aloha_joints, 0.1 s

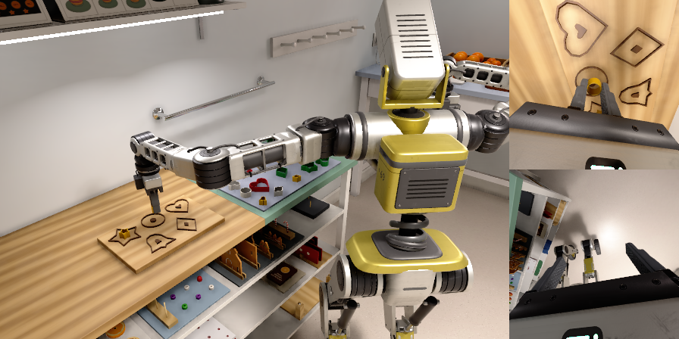R joints 112 61 -93 125 -72 97 -115, 336 -224 201, 0 0 -100, 0 -100 0, 110. L joints 95 119 -98 77 -91 87 -109, 127 697 67, 0 -1 -100, -92 -38 1, 24. Torso joints 355. Base. Camera -902 410 722, 88 -2 -47, -3 -100 -3
[1.664, 2.069, -1.705, 1.336, -1.593, 1.519, -1.907, 0.22, 1.960, 1.072, -1.627, 2.190, -1.252, 1.693, -2.007, 1.00, 0.355, 0.000, 0.000, 0.000]

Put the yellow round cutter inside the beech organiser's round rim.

[1.670, 2.047, -1.754, 1.268, -1.582, 1.470, -1.953, 0.17, 1.961, 1.072, -1.626, 2.190, -1.250, 1.695, -2.007, 1.00, 0.354, 0.000, 0.000, 0.000]
